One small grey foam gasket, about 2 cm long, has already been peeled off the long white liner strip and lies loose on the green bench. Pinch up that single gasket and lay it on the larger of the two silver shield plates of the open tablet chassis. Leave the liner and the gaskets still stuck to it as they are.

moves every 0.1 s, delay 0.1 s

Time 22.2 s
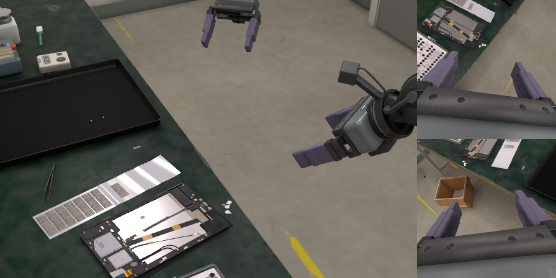C537 R508662551476557421406506534094e550560644 L541642436443566549559491580094e654586403

hold
B503502500
B512507500
B523514500
B533521500
B542527500
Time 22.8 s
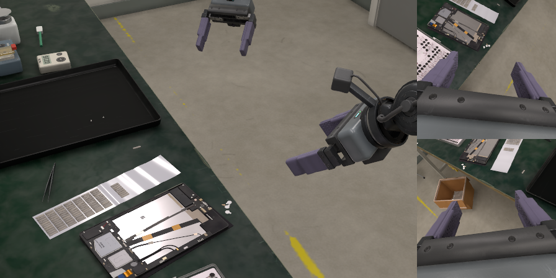C537 R503662545476557421406506534094e547560639 L537642429443566549559491580094e651586398

B548530500
B551532500
B551532500
B548530500
B543527500
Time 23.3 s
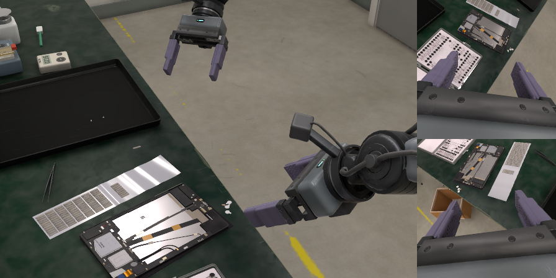C537 R488662520476557421406506534094e530560613 L521642404443566549559491580094e634586372

B536523500
B527517500
B517510500
hold
hold
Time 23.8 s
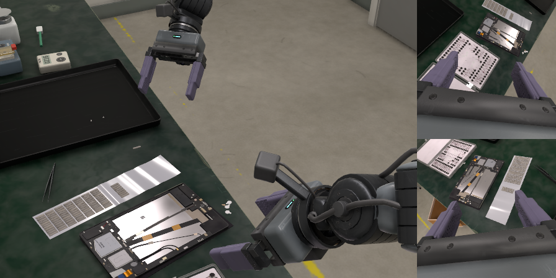C537 R476662501476557421406506534094e519560594 L509642385443566549559491580094e623586353

hold
hold
hold
hold
R499501501501501500460
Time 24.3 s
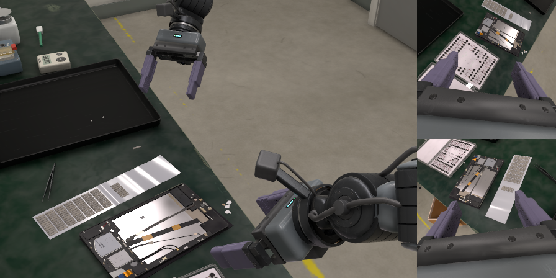C537 R477662502476557421406506534094e519560595 L510642386443566549559491580094e623586354

R492508503503505498460
R484516506506510495460
R475525509509515493500
R469533512512519491500
R470537512514521490460
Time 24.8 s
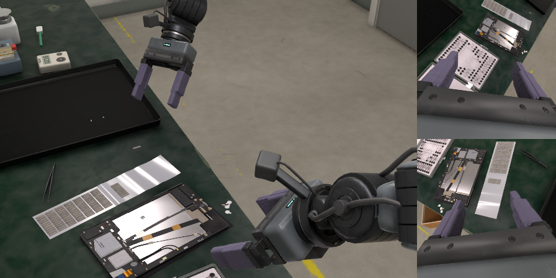C537 R468671505467567434414509551071e519565593 L510642386443566549559491580094e623586354

R473539512514522490466
R478542512514522490500
R484543510514521491500
R490538507512518492500
R495531505510515493500
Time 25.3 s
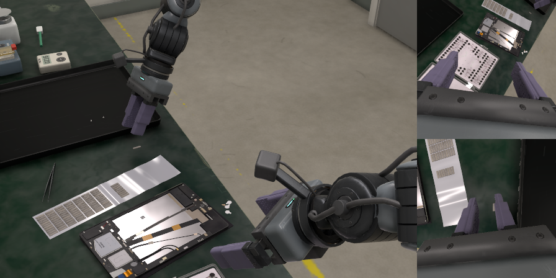C537 R455694511462587468444505582030e519582580 L510642386443566549559491580094e623586354

R498522504507510495500
R500514502505506497500
R500507502503503499500
hold
hold
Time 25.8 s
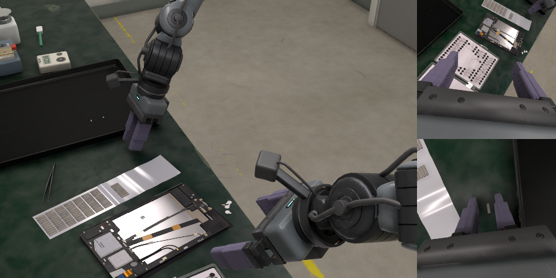C537 R454703513464592482456500590030e518590571 L510642386443566549559491580094e623586354

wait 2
R500500500500500500487
R500502500
R500504500
R501504500
R501504500
R500504500
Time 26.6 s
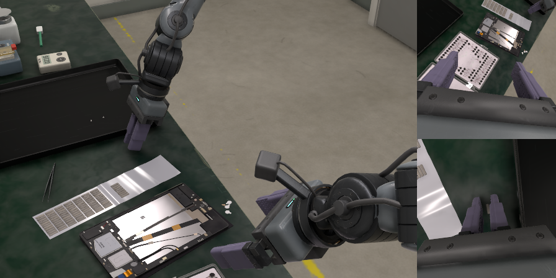C537 R454704513464592482456500590017e518590570 L510642386443566549559491580094e623586353

R500503500
R500505500
R500500500
hold
hold
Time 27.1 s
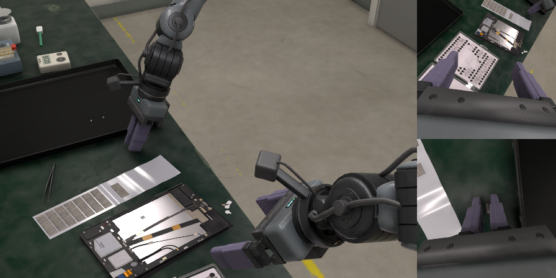C537 R455704513464592483456500590017e518591570 L510642386443566549559491580094e623586354

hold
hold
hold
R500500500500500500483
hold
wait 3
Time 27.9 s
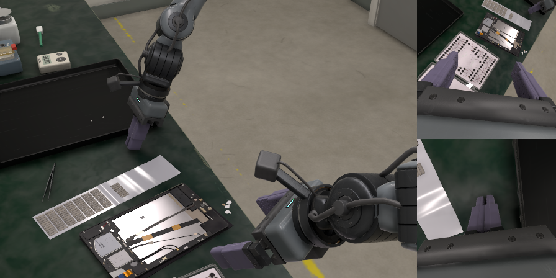C537 R455704513464592482456500590004e518591570 L510642386443566549559491580094e623586353

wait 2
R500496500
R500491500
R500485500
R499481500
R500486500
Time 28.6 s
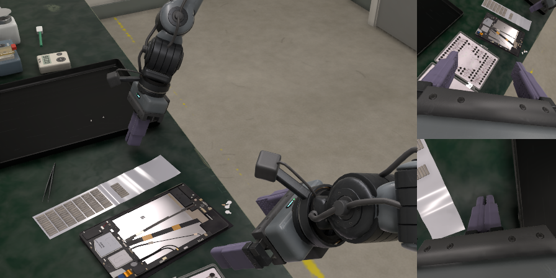C537 R455701513464592483456500590004e518589572 L510642386443566549559491580094e623586353

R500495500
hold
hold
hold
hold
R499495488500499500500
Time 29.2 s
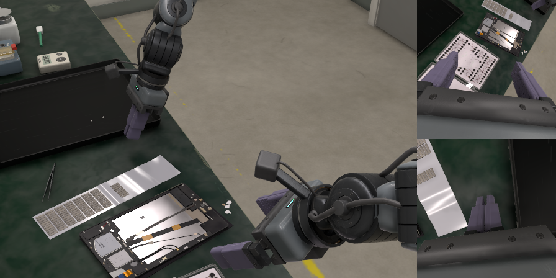C537 R455697513464592483456500590005e517587574 L510642386443566549559491580094e623586353

R498490475500498500500
R497489462500497500500
R497489454500497500500
R496490450500497500500
R496493448499496500500
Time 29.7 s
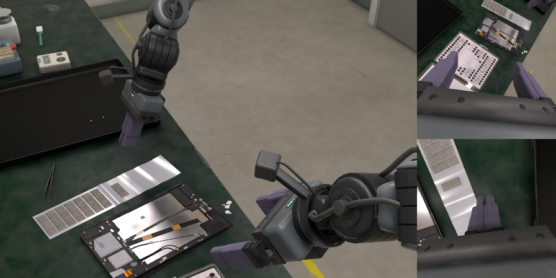C537 R454692498464592481452500588004e515590568 L510642386443566549559491580094e623586354

R496496449499496500500
R496498449500496501500e494515464
R496500449500496501500
R497502449500497500500
R496504449500497500500
